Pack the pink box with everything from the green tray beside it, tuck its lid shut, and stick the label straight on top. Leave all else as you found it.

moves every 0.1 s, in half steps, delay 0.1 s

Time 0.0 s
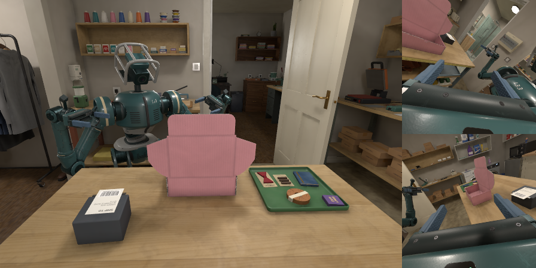C520 R392561461597507477477504403110e332631489 L500563533435507424429458557110e508625600

hold
R500494500 L500494500
R500480500e500480498 L500480500e500480500
R500464500e500464502 L500464500e498464500
R500456500e500456502 L500456500e498456500
R500458500e500458500 L500458500e500458500
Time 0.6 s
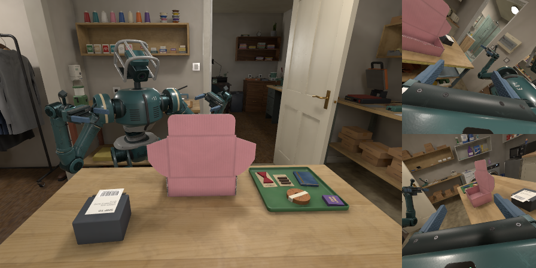C520 R392556461597507477477504403110e332626488 L500557533435506424429458557110e508620600

R500466500e502464504 L500464500e498462500
R500480500e503478506 L500478500e496478500
hold
hold
L500500500
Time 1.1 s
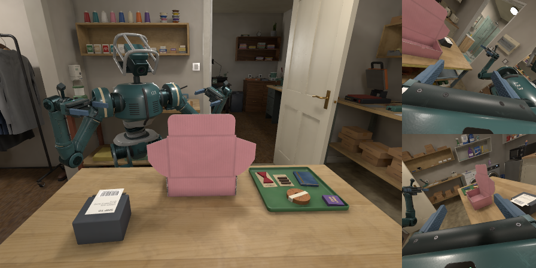C520 R392550461597507477477504403110e333619489 L500551533435507424429458557110e508613600

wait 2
B500501499
B501503497
B503506495
B505510493
B506514490
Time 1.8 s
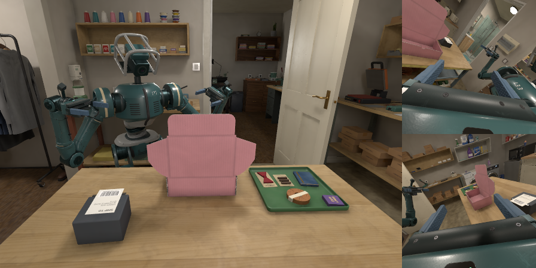C520 R393550461597507476476504403110e333619490 L501551533434507425430458557110e509613599

B507517487
B509519484
B510521482
B511524480
B512527479
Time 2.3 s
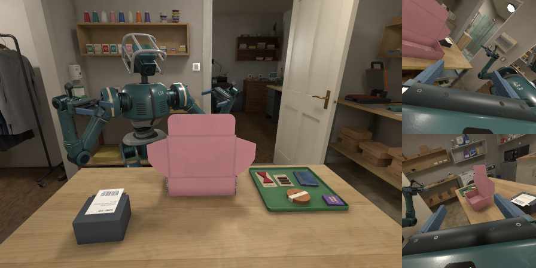C520 R397550463595507470470504405110e339619495 L509551529430507429433458561110e521613595

B514530477
B515531475
B516533473
B516534472
B517536471
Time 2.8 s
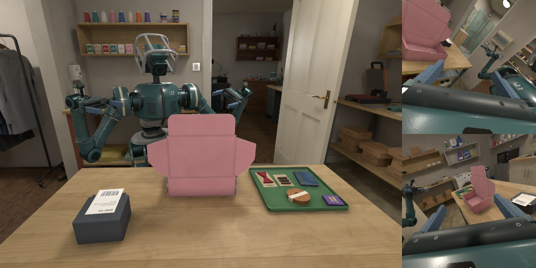C520 R405550467592507462461504408110e350619503 L523551521424507436439458567110e540613587

B517537470
B518538469
B518538469
B518538469
B518539469
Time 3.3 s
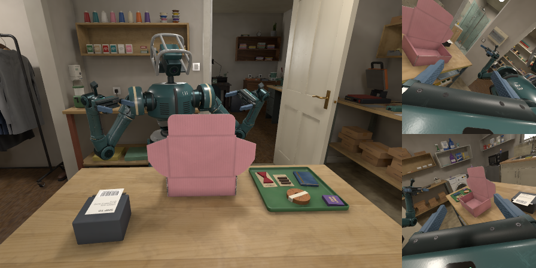C520 R415550470587507451451504413110e364619513 L539551510417507445448458574110e563613573

B518539469
B518538469
B518537470
B517535471
B516534472
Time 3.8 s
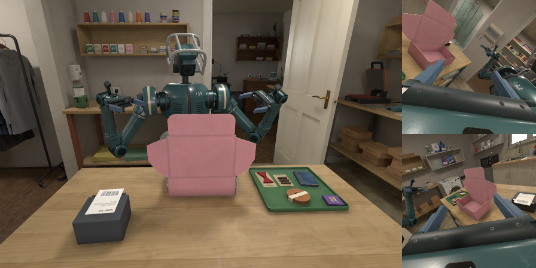C520 R426550472581507441441504419110e380619520 L553551497411507455457458580110e585613557

B515533473
B514531475
B514529477
B513527478
B511524480
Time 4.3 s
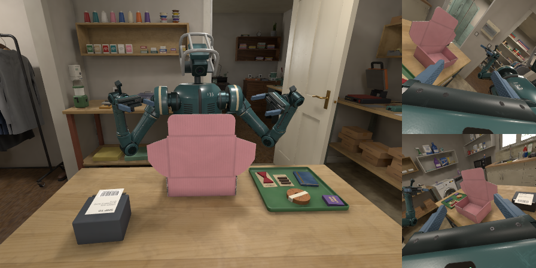C520 R435550472575507434434504425110e394619525 L564551485407507464464458583110e601613542

B510522482
B509519485
B507516487
B505513490
B504510492
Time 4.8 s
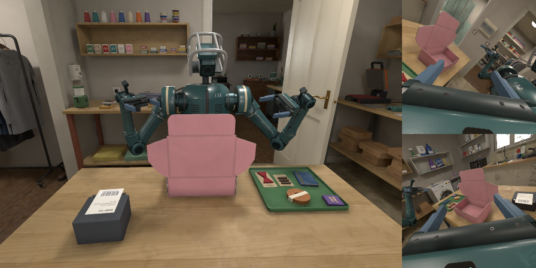C520 R440550472571507430429504430110e404619527 L570551478405507469470458585110e611613530

B503507495
B502503497
hold
hold
hold
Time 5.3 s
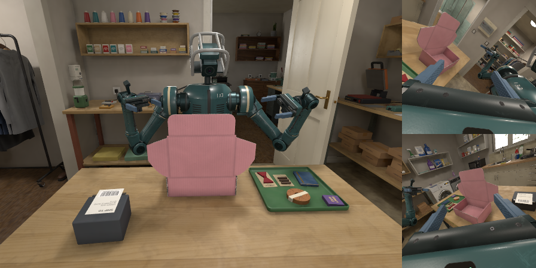C520 R441550472570507429428504431110e406619528 L571551476405507471471458586110e614613527

hold
R501506488507500507460 L502512484505494493492
R501514476514498515460 L504526465509486487500
R502518466518498520460 L506536449512480481500
R504520461521498524460 L507542441516476478500
R503524459521498526460 L509544439515474476500
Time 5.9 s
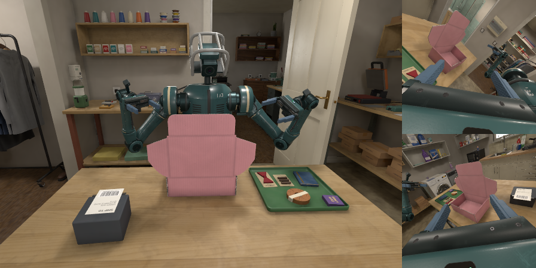C520 R441552467569520430429503430089e400613527 L571555469409516463460456580105e616611528

R501524458523498526460 L511546440515474476500
R501522458523498526465 L511544440515474476500e517476494
R501522460523498526500 L511544440515474476500e515476488
R501522460523498526500 L511544440515472476500e515474486
R499522460523498524500e482434466 L512544442515474476500e512472481
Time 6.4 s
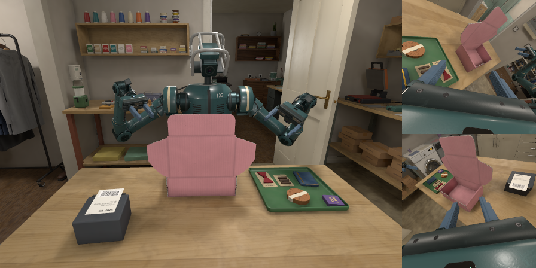C520 R442559456562551440430501429044e387594523 L574568452426542447433458561102e622604527

R499522460523498524500e497444456 L514544442517474476500e507472475
R499522458521498526500e510454447 L514544442518474478500
R499520460521498526500e521462439 L514542442516474478500
R500518462521498524500e522460443 L512542444515474476500
R500514468518498520500e515460458 L512542444515474476500
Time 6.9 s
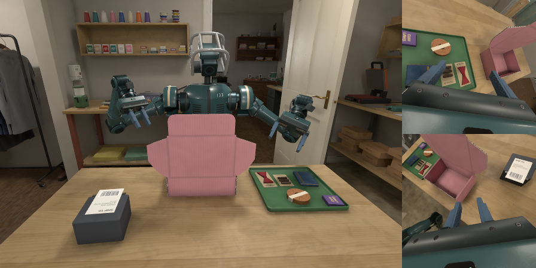C520 R442565445548575455431500428036e387580510 L577580436451564441413467536102e623597520

R499510478514498517500e509464473 L512542446515474476500
R499506488 L512542446515474476500
L512542446515474476500
L512540448515474476500
L512538450516476478500
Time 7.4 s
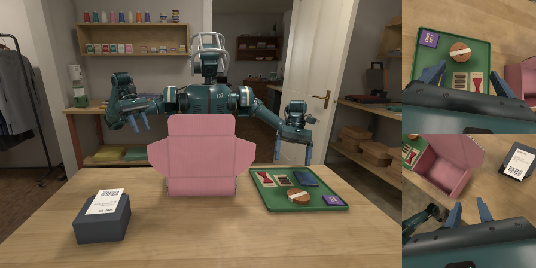C520 R442567440539585464432500427036e389573503 L581591421482580443402485509102e617592507

L509532459512480481500
L507524469508484485500
L504512483505492491500
L501504494
hold
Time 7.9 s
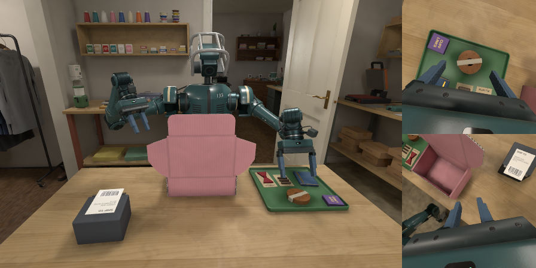C520 R442567440539585464432500427036e389573503 L583599411504587451400500492102e609588497

hold
L498518486
L499536474
L498548468
L499550470498500500500
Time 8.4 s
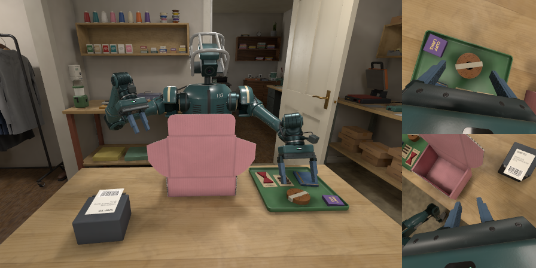C520 R442567440539585464432500427036e389573503 L583604407504587451400500492102e608589497

L500548482
L499540492
L500534496
L500530498
L500518500
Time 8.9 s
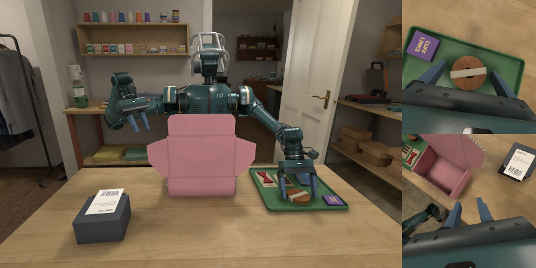C520 R442567440539585464432500427036e389573503 L583615403504586450400500492102e606593497

hold
hold
L500506502
L500500502502500500460
L500498502502500500460
L502498500502500500460
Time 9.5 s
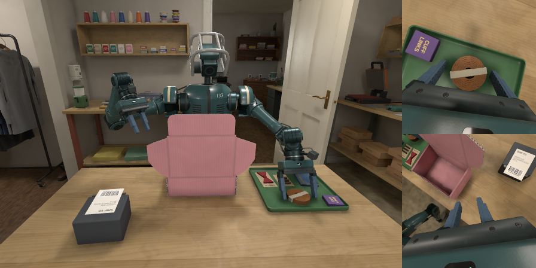C520 R442567440539585464432500427036e389573504 L583615403504586449400500492098e606593497

L500498500500500500460
L498500500500500500460
L500500500500500500490
L500496500500500500490
L500474504500500500490
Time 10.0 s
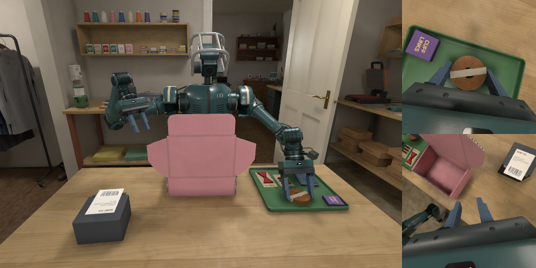C520 R442567440539585464432500427036e389573503 L583615403504587450400500492076e606593497

L499448508
L499440508
L499448508e497484490
L500468504
hold
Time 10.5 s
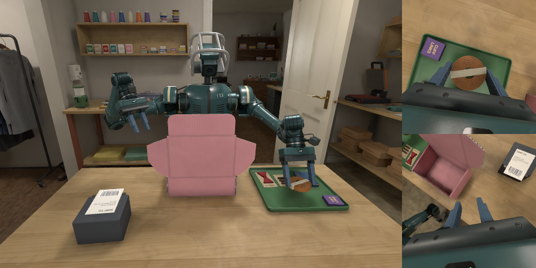C520 R442567440539585464432500427036e389573504 L583602405504586450400500492076e606589496

L500500500
hold
L496498504
L484488520
L467478542500502500500
L450466560e513498509
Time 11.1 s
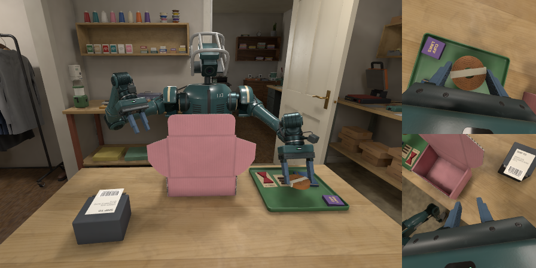C520 R442567440539585464432500427036e389573504 L581601407504586450400500492076e606588496

L439460569500502500500e523478507
L429460568e524460499
L418466562e511452487
L406474545502502500500e487454471
L396482526e467456461
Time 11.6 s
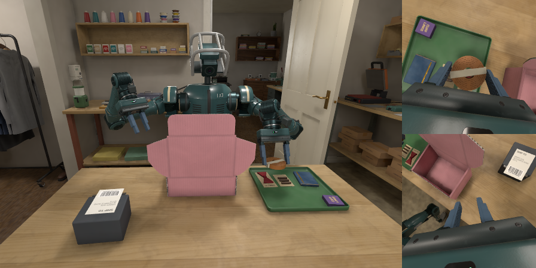C520 R442567440539585464432500427036e389573504 L564592424503586449400500494076e611582496

L390490508500502502500e451458455
L389494497500502502500e436464453
L390498490e422476455
L390500490500502500500e415482459
L392500490e422468467
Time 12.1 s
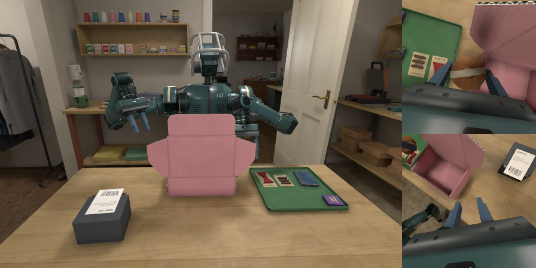C520 R442567440539585464432500427036e389573504 L535589427502587450400500495076e596572484

L396500490e422466473
L413498492e425482480
L433500494500502500500
L465500496
L490500499
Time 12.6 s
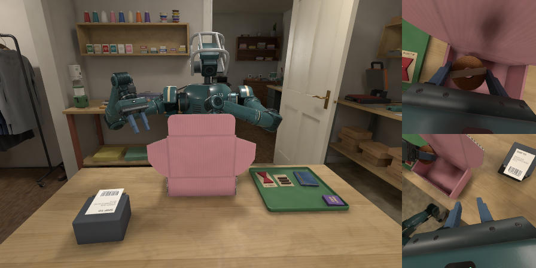C520 R442567440539585464432500427036e389573504 L510590425502587450400500496076e575566477

hold
hold
L498522500
L498546498
L498568496
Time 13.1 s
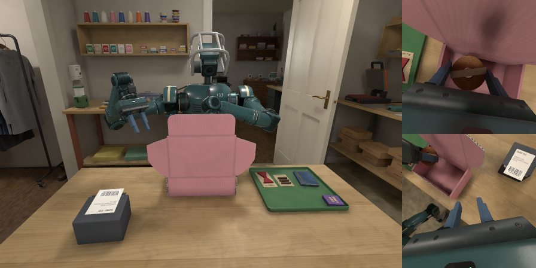C520 R442567440539585464432500427036e389573504 L508591425502587450400500497076e574567477

L496578498
L496574498
L496560498
L498546500
L500538502
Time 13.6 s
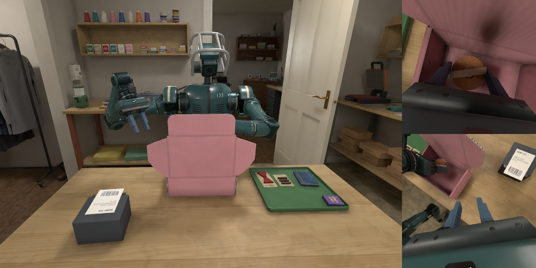C520 R442567440539585464432500427036e389573504 L507610424502587450400500497076e575576479

L500520500498500500500
L500506500
hold
hold
L500500500500500500510
L500500500500500500509
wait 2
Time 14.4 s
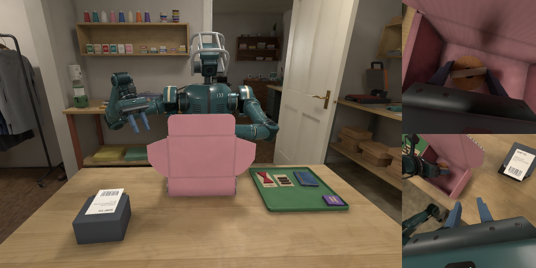C520 R442567440539585464432500427036e389573504 L507615424502586450400500497076e575579480

hold
hold
L500482500
L500454502
L499426506
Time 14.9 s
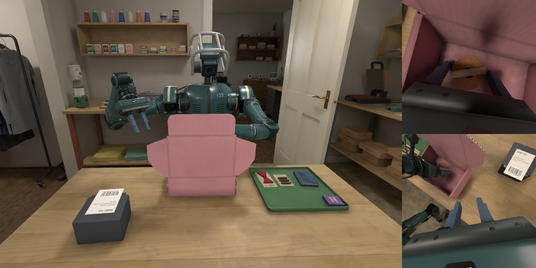C520 R442567440539585464432500427036e389573504 L507614424502586450400500496085e575578480

L501404510
L522406514502502500460
L556426514500502500460
R502500500 L586456512500502500460
L602482511500504500460
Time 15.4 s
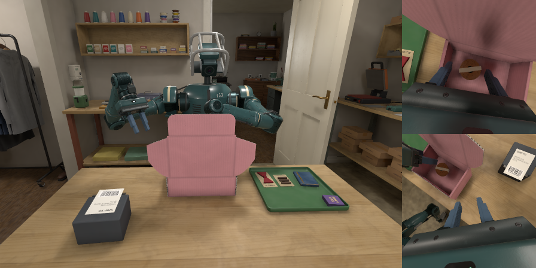C520 R442567440539585464432500427036e389573504 L513592427501586450400500497070e580568478

L608498510500504500463
L610502510500504500500
L610500510500504500500
L610500508500504500500
L608502498500504500500
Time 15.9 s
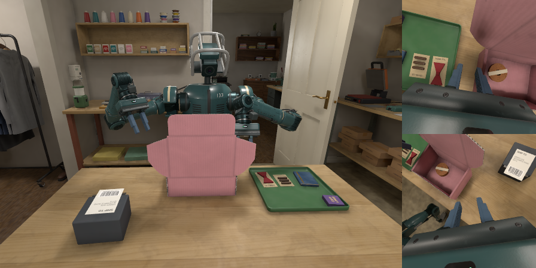C520 R442567440539585464432500427036e389573504 L542589430499586449400500501025e605570489

L607508488500504500500
L606510474500504500500
L602512462500504500500
L597516453500504500500
L592518445
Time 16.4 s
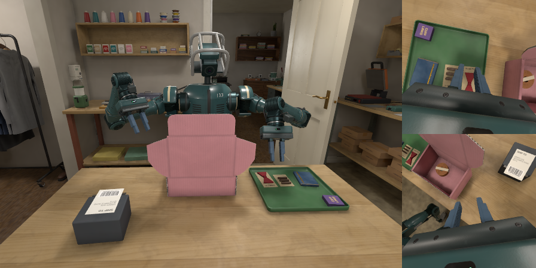C520 R442567440539585464432500427036e389573504 L571591424497586449400500506024e622570503

L590520441500502500500
L590520441500504500500
L588518442
L588518442498502500500
L578516447498504500500
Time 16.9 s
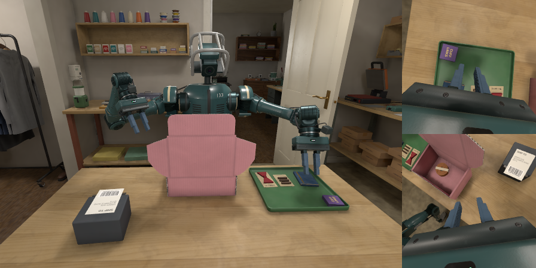C520 R442567440539585464432500427036e389573504 L596596409495586449400500509024e623571504

L563514457
L541508471
L517502488
hold
hold
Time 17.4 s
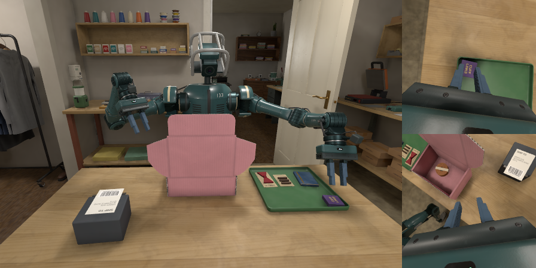C520 R442567440539585464432500427036e389573504 L610599399494586449401499510024e619570500

hold
hold
L495520493
L492540487
L492550487
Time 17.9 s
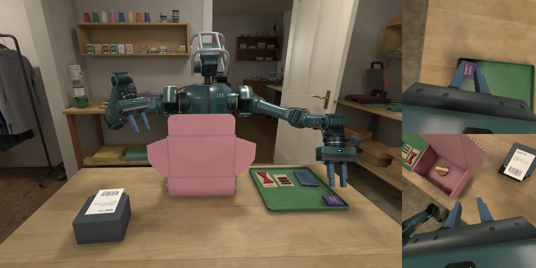C520 R442567440539585464432500427036e389573504 L610602398495586449401500510024e619570500

L495544491
L497538494
L500528498
L500516500
hold
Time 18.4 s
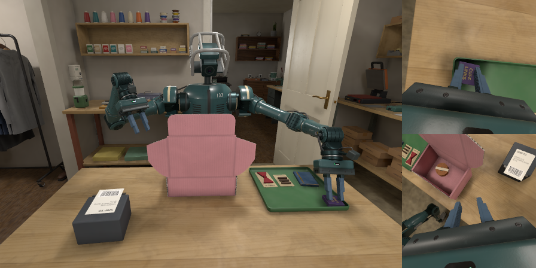C520 R442567440539585464432500427036e389573504 L609612396494585448401500510024e617574499

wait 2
L498504502
L486504504
L475502507
L475492507
L483480506502500500540
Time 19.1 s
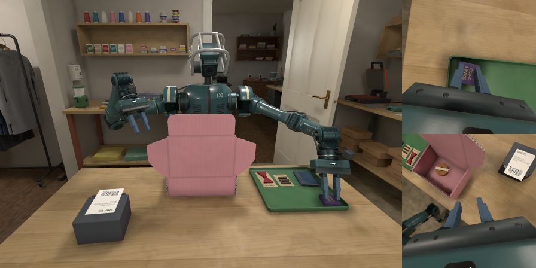C520 R442567440539585464432500427036e389573504 L605612397495586448401500510024e617575499

L493462511500504500540
L502456516500506500540
L503472512500504500539
L500492504
hold
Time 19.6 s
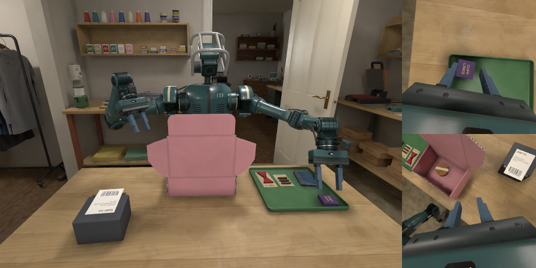C520 R442567440539585464432500427036e389573504 L604604400494586449401500513056e619572501

hold
hold
hold
L503512490500498500487
L506526479500496500500
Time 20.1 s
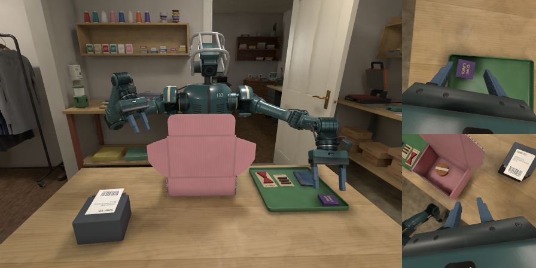C520 R442567440539585464432500427036e389573504 L604604399494586449401500513072e619572501

L504536481
L503536490
L501532494
L500530496
L500518500
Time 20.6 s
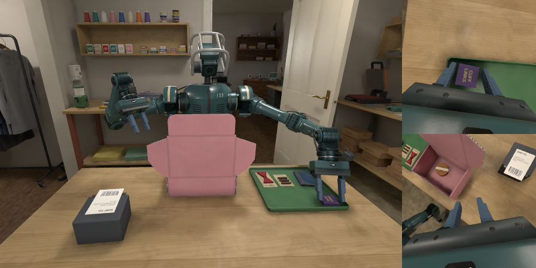C520 R442567440539585464432500427036e389573504 L605613396494586449401500511059e616575498

hold
hold
L500500500500500500460
L500500500500500500460
L500500500500500500460
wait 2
L500500500500500500460
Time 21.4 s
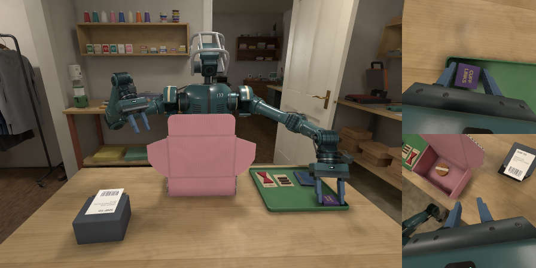C520 R442567440539585464432500427036e389573504 L605615396494586449401500511055e616576498

L500500500500500500490
L500500500500500500490
L500496500500500500490
L500472504
L501448508
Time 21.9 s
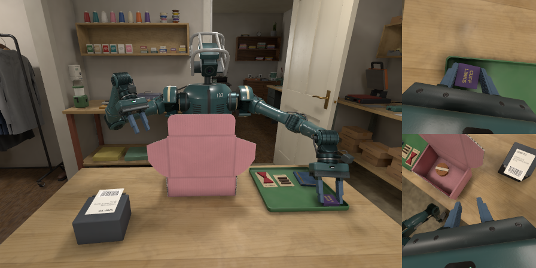C520 R442567440539585464432500427036e389573504 L605614396494586449401500511049e616576498

L501438508
L501444506
L500466504
hold
hold
